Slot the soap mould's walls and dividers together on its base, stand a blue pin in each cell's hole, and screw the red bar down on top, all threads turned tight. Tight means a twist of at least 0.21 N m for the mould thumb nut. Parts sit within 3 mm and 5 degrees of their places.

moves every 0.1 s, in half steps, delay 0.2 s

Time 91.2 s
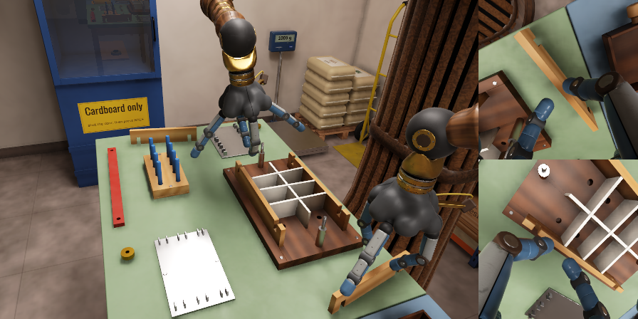C533 R510619452515599503527498404024t500478679i646500657m500522679r354500657e488535553 L580635373500600501567501425024t500522678i646500657m500478678r356500659e645506316

R428502580499506504500e512480573
R428502580499508504500e515482570
R426502582500508506500e517484564
R428500580500508506500e518482559
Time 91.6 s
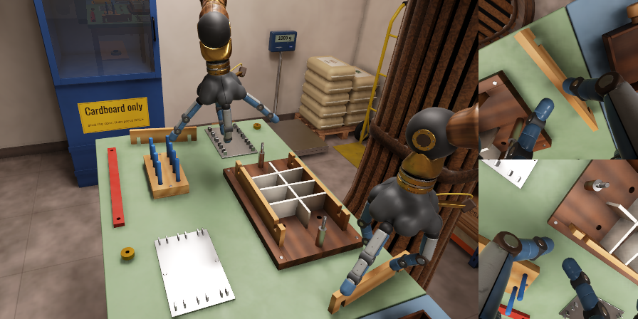C533 R493620469512599501522499402024t500478679i646500657m500522679r354500657e490531571 L580635373500600501567501425024t500522678i646500657m500478678r356500659e645506316

R429500582500508506500e518482554
R429502582500506506500e519484549
R428502580500506506500e518484547
R428502580500508506500e518486541
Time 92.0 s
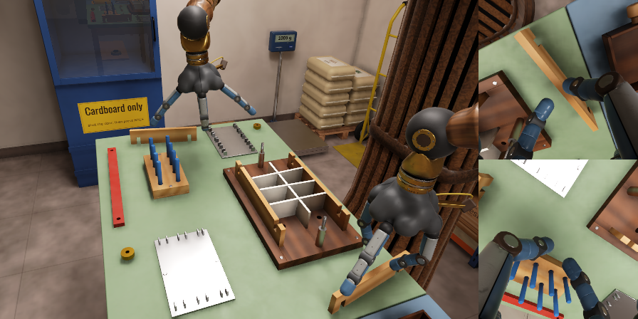C533 R477621487508600500516499401024t500478679i646500657m500522679r354500657e495527586 L580635373500600501567501425024t500522678i646500657m500478678r356500659e645506316

R428504580500508506500e517490535
R429510579500508506500e517494530
R431520576500508506500e516502524
R443538565500508506500e513512513
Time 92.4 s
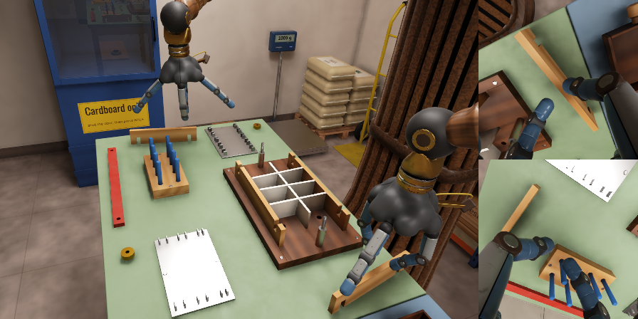C533 R460622504505600500511500401024t500478679i646500657m500522679r354500657e499524596 L580635373500600501567501425024t500522678i646500657m500478678r356500659e645506316

R457552548500506506500e510522503
R476552529500504506500e507526495
R491542511500504506500e505524491
R500524503e501512493
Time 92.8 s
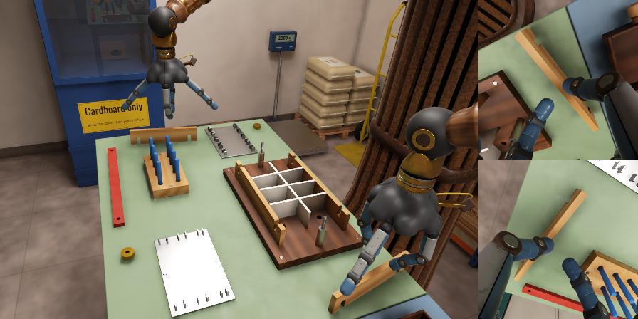C533 R447630518502600500505500400024t500478679i646500657m500522679r354500657e503526599 L580635373500600501567501425024t500522678i646500657m500478678r356500659e645506316

Re500506494
hold
hold
hold
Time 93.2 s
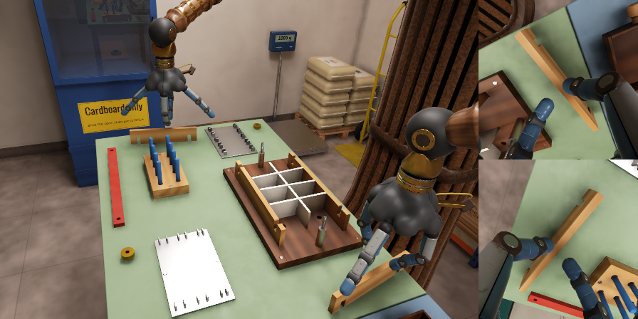C533 R446636520500600500503500400024t500478679i646500657m500522679r354500657e504529599 L580635373500600501567501425024t500522678i646500657m500478678r356500659e645506316

hold
hold
R501498498 L503500500
hold
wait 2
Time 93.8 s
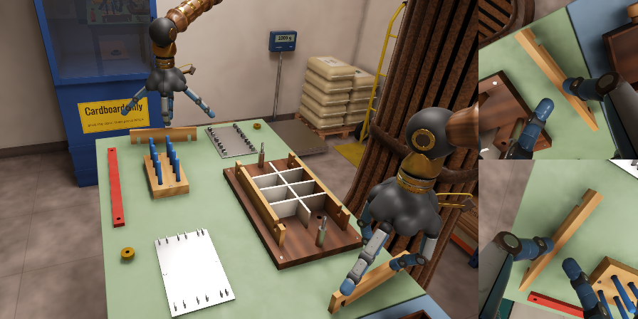C533 R446636519500600500503500400024t500478679i646500657m500522679r354500657e504529599 L580635373500600501567501425024t500522678i646500657m500478678r356500659e645506316

L500514500
L500530500498500499500
L502538501
L502536501e506542508
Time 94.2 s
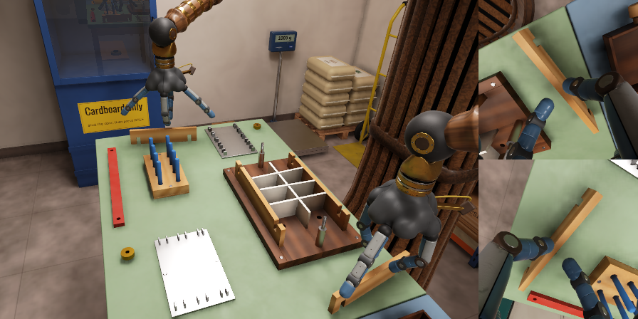C533 R446636519500600500503500400024t500478679i646500657m500522679r354500657e503529599 L580638373500600500567500425024t500522678i646500657m500478678r356500659e645507316

L502530501e521548512
R504498501 L503524503e521544512
L502514501499500502500
L502506501
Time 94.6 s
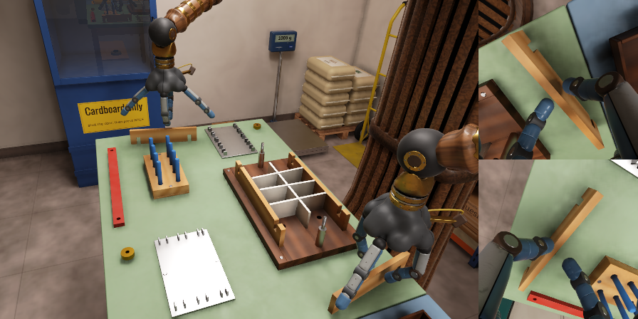C533 R445636519500600500503500400024t500478679i646500657m500522679r354500657e503529599 L580645372501600500567500425024t500522678i646500657m500478678r356500659e646516318

hold
hold
Lt500498500m500502500
Lt500496500m500504500
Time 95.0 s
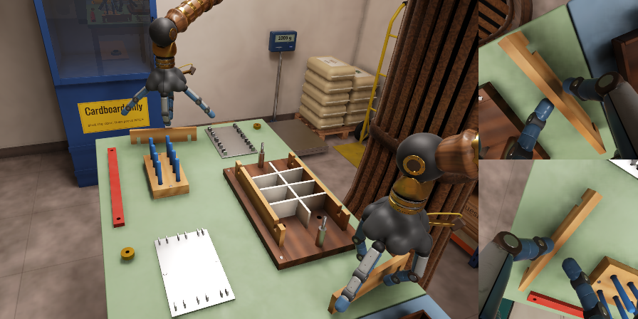C533 R446636519500600500503500400024t500478679i646500657m500522679r354500657e503529599 L580647373500600500567500425024t500522678i646500657m500478678r356500659e648519318

hold
Lt500496500m500504500
Lt500496500m500504500
Lt500496500m500504500
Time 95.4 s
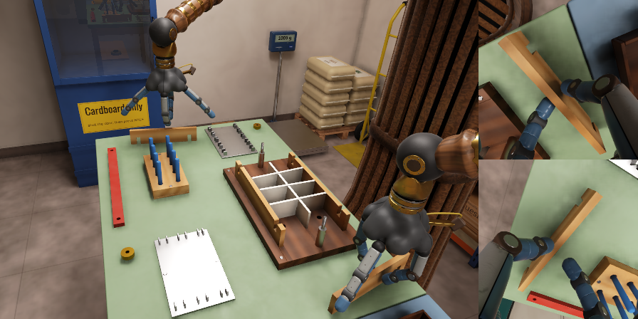C533 R446636519500600500503500400024t500478679i646500657m500522679r354500657e503529599 L580647373500600500567500425017t500518678i646500657m500481679r356500659e648519318

Lt500496500m500505500
Lt500496500m500505500
Lt500495497i499500501m500508495
Lt500484489i496500503m500525483r501500501
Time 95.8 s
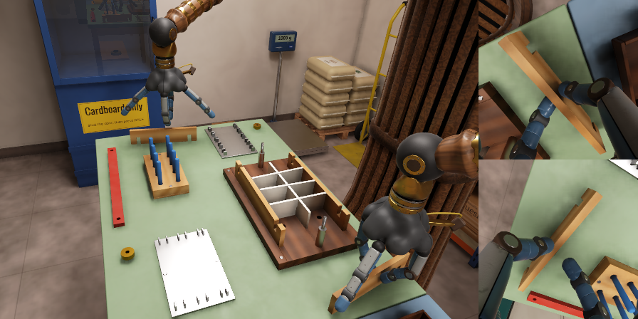C533 R446636519500600500503500400024t500478679i646500657m500522679r354500657e503529599 L580647373500600500567500425010t500514679i646500657m500485679r356500659e648519318

Lt500474480i493500506m500539468r505500504
Lt500471478i492500507m500541465r509500507
Li492500506m500541465r509500507
Li492500506r508500506
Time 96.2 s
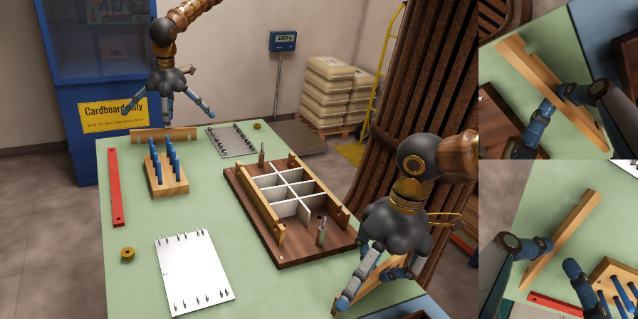C533 R446636519500600500503500400024t500478679i646500657m500522679r354500657e503529599 L580647373500600500567500425005t500512677i641500661m500487678r359500662e648519318

Li492500506r508500505
Li492500505r508500505
Li492500505r507500505
Li496500502r508500505
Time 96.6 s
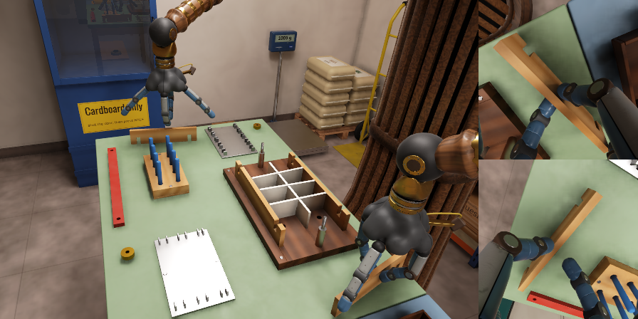C533 R446636519500600500503500400024t500478679i646500657m500522679r354500657e503529599 L580647373500600500567500425005t500511677i633500669m500487678r370500670e648519318

L502494501i495500503r505500503
L502488501i495500503r500500499
L502480501i495500503r500499499
L502472501r502499501
